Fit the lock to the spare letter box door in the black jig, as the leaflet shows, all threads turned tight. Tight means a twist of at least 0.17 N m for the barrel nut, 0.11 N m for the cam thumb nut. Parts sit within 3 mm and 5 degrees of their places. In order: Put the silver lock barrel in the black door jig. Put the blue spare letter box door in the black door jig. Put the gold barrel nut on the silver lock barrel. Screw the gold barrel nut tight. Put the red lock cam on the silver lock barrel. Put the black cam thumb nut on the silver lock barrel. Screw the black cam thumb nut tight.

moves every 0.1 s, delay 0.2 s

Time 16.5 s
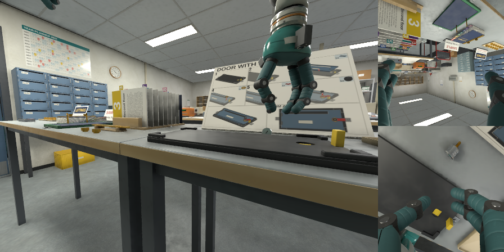C505 R550498321497600496600503506029t500476645i512522647m488522647e589450260 L399433336491550586400492494126t500575645i512426647m488426647e477405303

R501501517499530499500
R502502516499525499500
R502502517499517500500
R501502515500511500500
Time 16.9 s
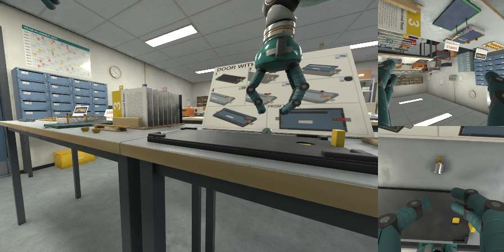C505 R550499330496600494588501452029t500476645i512522647m488522647e579451265 L399433335491550586400492494126t500575645i512426647m488426647e477405303

R500501509
hold
R500500500500500500500
hold
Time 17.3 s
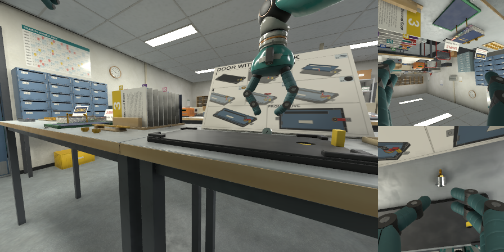C505 R551499335496600494580500440029t500476645i512522647m488522647e574452267 L399433336491550586400492494126t500575645i512426647m488426647e477405303

hold
R502504501
R504509503499500500500
R504512504498501501500
R504514504498501502500
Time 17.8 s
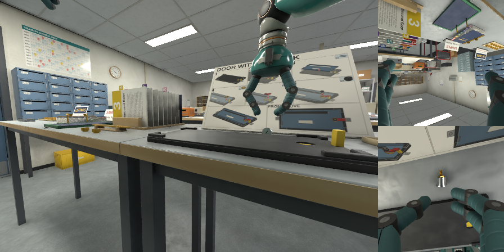C505 R551500335496600494580500440029t500476645i512522647m488522647e574452267 L399433336491550586400492495126t500575645i512426647m488426647e477405303

R504515504498501502500
R503514503498501501500
R502513502
R501512501e501503500
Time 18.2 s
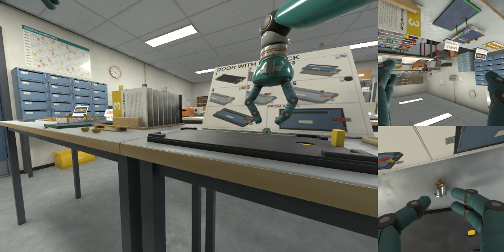C505 R553506337493599491579500438029t500476645i512522647m488522647e571457270 L399433336491550586400492495126t500575645i512426647m488426647e477405303

R501509501
R500506500
hold
R500501500
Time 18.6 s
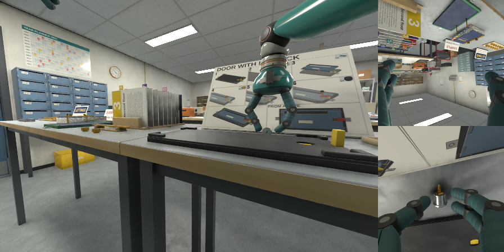C505 R553511337493599490579499438029t500476645i512522647m488522647e571459270 L399433336491550586400492495126t500575645i512426647m488426647e477405303

hold
Rt500505500i500495500m500495500
hold
Rt500505500i500495500m500495500
Rt500505500i500495500m500495500
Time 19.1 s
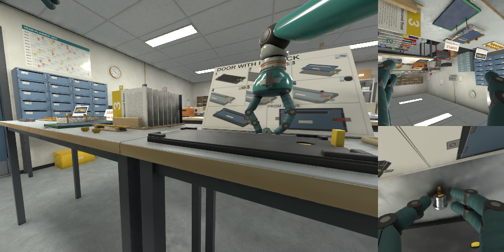C505 R553512337493599490579499438025t500478645i512521647m488521647e572459270 L399433336491550586400492495126t500575645i512426647m488426647e477405303

Rt500505500i500495500m500495500
Rt500505500i500495500m500495500
Rt500499500i500495500m500500499
Ri500495500
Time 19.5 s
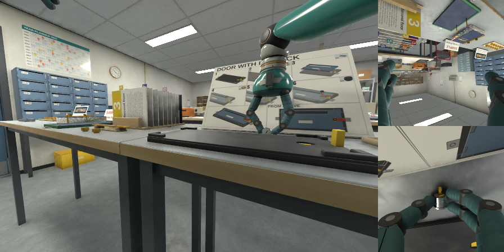C505 R553512337493599490579499438015t500483646i512515647m488516647e572459270 L399433336491550586400492495126t500575645i512426647m488426647e477405303

Ri500495500
Ri500494500
Rt500504499i500498499m500499500
Rt500507498i500498498m500497500
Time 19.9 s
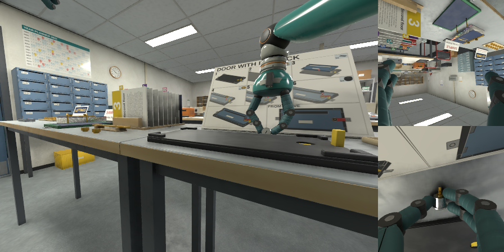C505 R553512337493599490579499438014t500482646i512510647m488516646e572459270 L399433336491550586400492495126t500575645i512426647m488426647e477405303

Rt500506498m500498500
Rm500498500
Rt500504499i500496499m500496499
Rt500505498
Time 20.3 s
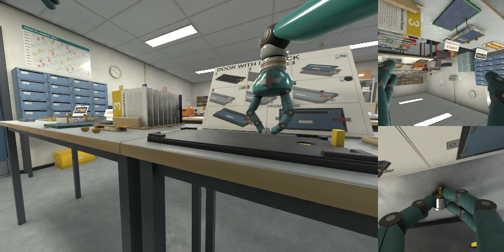C505 R553512337493599490579499438012t500484645i512510646m488516646e572459270 L399433336491550586400492495126t500575645i512426647m488426647e477405303

Ri500495498m500495498
R500496500t500506498i500495498
R500490500
R499483500501499501500t500504499i500497499
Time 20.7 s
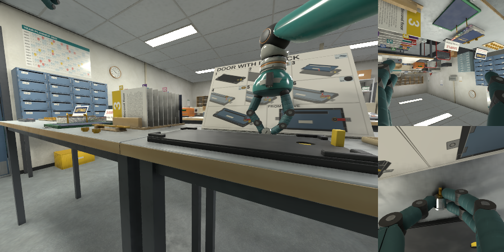C505 R553511337493599490579499438008t500485645i512508646m488515646e571459270 L399433336491550586400492495126t500575645i512426647m488426647e477405303

R497478499503497501500t500500501i500500501m500500501
R495479497507493502500t500501500
R492483496510489503500t500501502i500499502m500499502
R494491497508492502500t500502501i500498501m500497501
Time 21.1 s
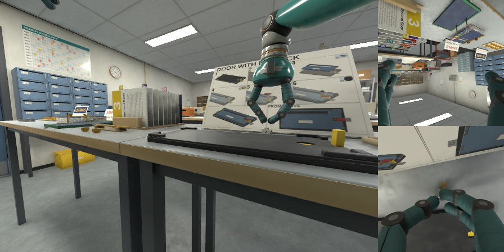C505 R552504337492600494581503441003t500489644i512506645m488512645e572455269 L399433336491550586400492495126t500575645i512426647m488426647e477405303

R497498499503497501500t500502501m500496500
Rt500504500m500495500
R500500500500500500500t500500501i500505500m500499500
Rt500489500i500514500m500509500
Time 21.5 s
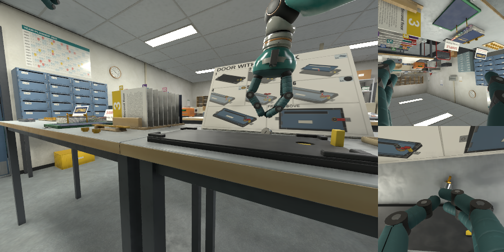C505 R550500336490599502586509450000t500491645i512504647m488510646e580453265 L399433336491550586400492495126t500575645i512426647m488426647e477405303

Rt500484500i500518500m500515500
hold
Rt500492500
hold
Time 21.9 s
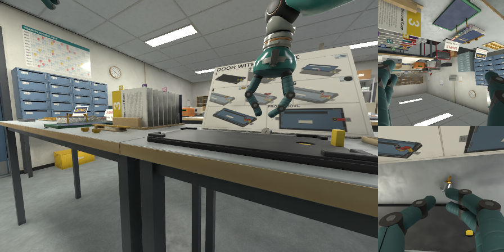C505 R550500336490600502586509450023t500479645i512519647m488520647e580453265 L399433336491550586400492495126t500575645i512426647m488426647e477405303

hold
R501502500500501500500
R502506500499503499500
R503509500498508499500
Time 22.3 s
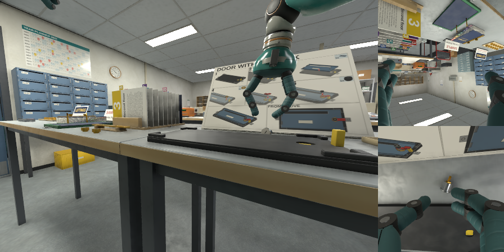C505 R550500336490600502586509449029t500476646i512523647m488523647e580453265 L399433336491550586400492495126t500575645i512426647m488426647e477405303

R503510500497513498500
R503511501496516497500
R503512501496517497500
R502513500497514498500
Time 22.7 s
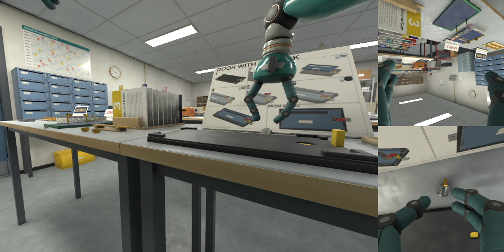C505 R552504336493600500578505437030t500476646i512523647m488523647e580454266 L399433336491550586400492495126t500575645i512426647m488426647e477405303

R502512500498509498500
R501510500499504499500
R500508500
R500506500
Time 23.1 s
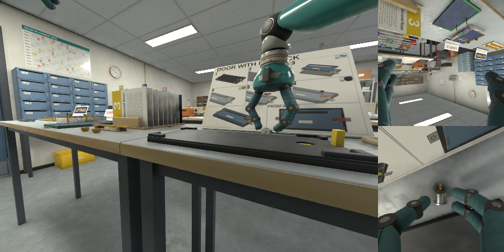C505 R553510336496600496565500424030t500476646i512523647m488523647e577457267 L399433336491550586400492495126t500575645i512426647m488426647e477405303

R500505500
hold
R500501500
hold
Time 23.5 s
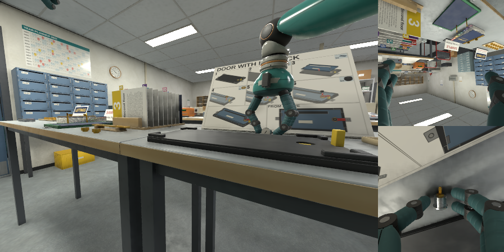C505 R553512336496600496565500424030t500476646i512523647m488523647e578458267 L399433336491550586400492495126t500575645i512426647m488426647e477405303

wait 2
R500501500
R500502500
R500502500
R500502500
R500503500
Rt500505500i500496500m500495500
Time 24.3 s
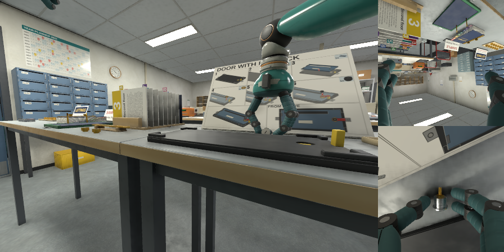C505 R553513336496600496565500424029t500476646i512522646m488523647e578459267 L399433335491550586400492495126t500575645i512426647m488426647e477405303

hold
Rt500505500m500495500
R499502501t500505500i500496501m500495500
R499502501500500500500t500505500i500496501m500495500
Rt500505500i500496500m500495500
R500502500t500500499i500494500m500499500
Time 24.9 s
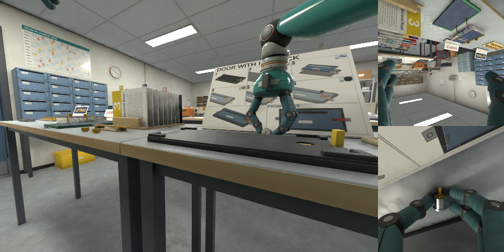C505 R553513336496600496565500424021t500481646i512520646m488518647e578459268 L399433336491550586400492495126t500575645i512426647m488426647e477405303

Rt500499499m500500499
Ri500495500
Ri500495500
Ri500495500
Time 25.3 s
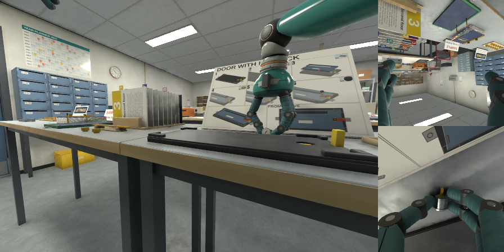C505 R553513336497600496565500424017t500482645i512516647m488517647e578458267 L399433336491550586400492495126t500575645i512426647m488426647e477405303

Ri500495500
Ri500495500
Ri500495500
Rt500503499i500498499m500498499
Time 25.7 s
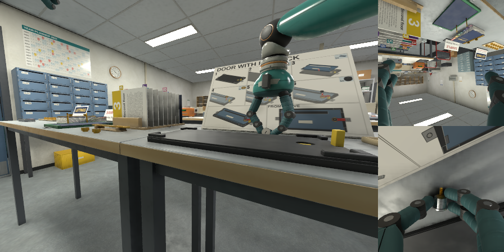C505 R553513336497600496565500424016t500481645i512512647m488517646e578458267 L399433336491550586400492495126t500575645i512426647m488426647e477405303

Rt500508497i500495497m500494498
Rt500513495i500492496m500491497
hold
Rt500508497i500495498m500494498
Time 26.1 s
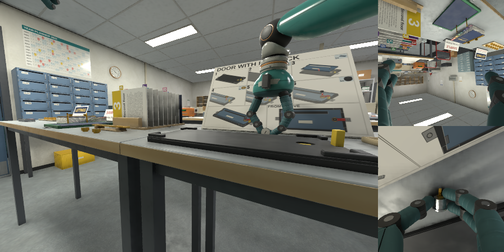C505 R553513336496600497565500424013t500482645i512510646m488516646e578459267 L399433336491550586400492495126t500575645i512426647m488426647e477405303

R499501500t500506498i500496499m500495499
R499502500
Rt500508497m500494498
Rt500509497i500494498m500493498
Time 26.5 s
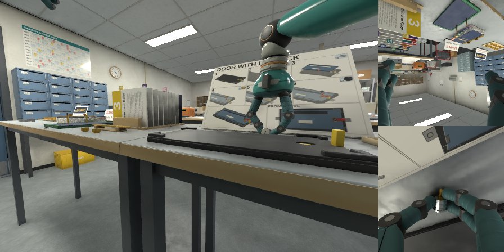C505 R553513336496600497565500424011t500484644i512509645m488515646e578459267 L399433336491550586400492495126t500575645i512426647m488426647e477405303

Rt500511496i500493498m500492497
hold
Rm500491497
hold
hold
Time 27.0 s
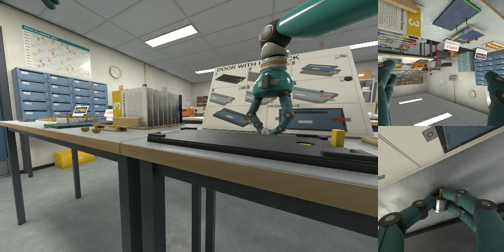C505 R553513336497600497565500424011t500484645i512509646m488515646e578459267 L399433336491550586400492495126t500575645i512426647m488426647e477405303

R500498500
R500494500
R500488500t500509497i500494498m500493498
R499484500501500500500t500507497i500496498m500494498
R497482499503497501500
R495481498505493502500
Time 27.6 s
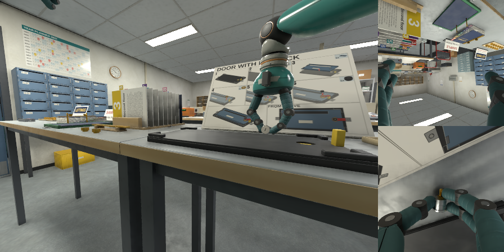C505 R553510336496600496565500424011t500484645i512509646m488515646e577457267 L399433336491550586400492495126t500575645i512426647m488426647e477405303

R494484497508490502500
R492489496510487502500
R491493496511485502500
R490493496512484502500t500508497
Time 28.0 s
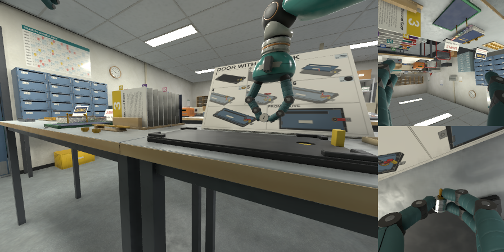C505 R550503335494600504572507431011t500484645i512509646m488515646e582454265 L399433336491550586400492495126t500575645i512426647m488426647e477405303

R489494496514483501500i500496499
R489496496515482501500i500495499e521499486
R489497495515482500500i500496499e519502488
R488497495515483498500t500509497i500494498m500493498e518504487
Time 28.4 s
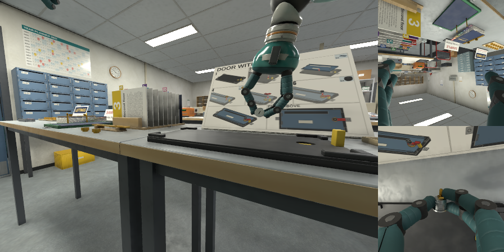C505 R546500334489597521586520452011t500484645i512509646m488515646e591454259 L399433336491550586400492495126t500575645i512426647m488426647e477405303

R488498496515483498500t500507497i500496498m500494498e515503489
R488499495515483497500t500508497i500495498e515505489
R488497495516484496500t500507497i500496498
R488498495517484495500
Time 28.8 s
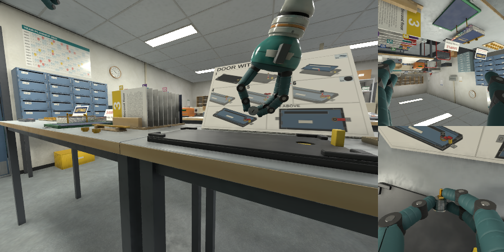C505 R541499333483590539595525482011t500484645i512509646m488515646e599455254 L399433336491550586400492495126t500575645i512426647m488426647e477405303

R488498496517485495500
R489498496517486494500t500508497i500495498m500493498
R488498496517486493500i500496499m500494498
R488498496517487492500
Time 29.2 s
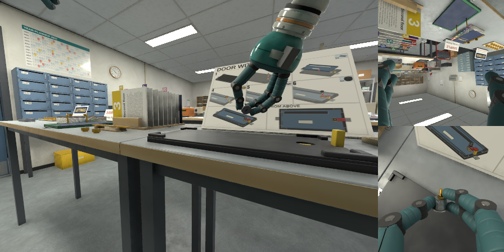C505 R535497331478580556597519512011t500484645i512509646m488515646e604457250 L399433336491550586400492495126t500575645i512426647m488426647e477405303

R489499496516488492500
R490499496515489493500e504504496
R490499496514491493500
R490499496513493493500
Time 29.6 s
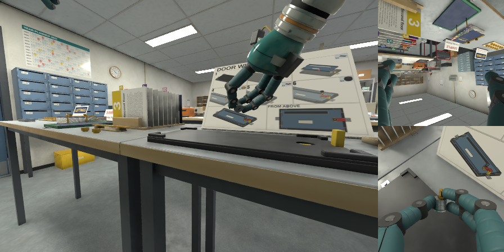C505 R530496330474566570594502534011t500484645i512510646m488515646e607460247 L399433336491550586400492495126t500575645i512426647m488426647e477405303

R489498496511494494500
R488498496509495495500
R488498497506496496500
R489498497504498498500
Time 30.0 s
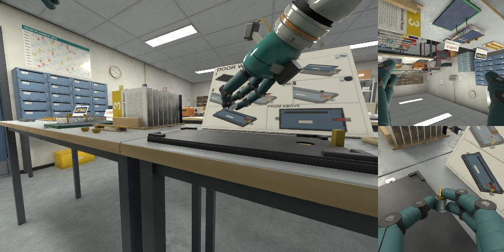C505 R526495328471554579589484543011t500484645i512510646m488515646e608463247 L399433336491550586400492495126t500575645i512426647m488426647e477405303

R493498498502499499500
hold
hold
hold
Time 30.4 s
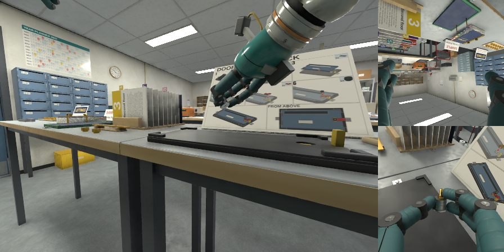C505 R521494327470550581586478545011t500484645i512510646m488515646e606464249 L399433336491550586400492495126t500575645i512426647m488426647e477405303

R500505500501500500500
R500511500503499501500e502511499
R500515499504499502500
R501515499506499503500
R501516500507498504500
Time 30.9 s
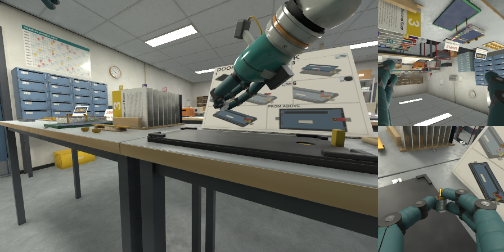C505 R521497327469547582586477546011t500484645i512510646m488515646e607468248 L399433336491550586400492495126t500575645i512426647m488426647e477405303

R501517500507498504500
R501515499505499502500
R500513499502499501500
R500511500e500507498
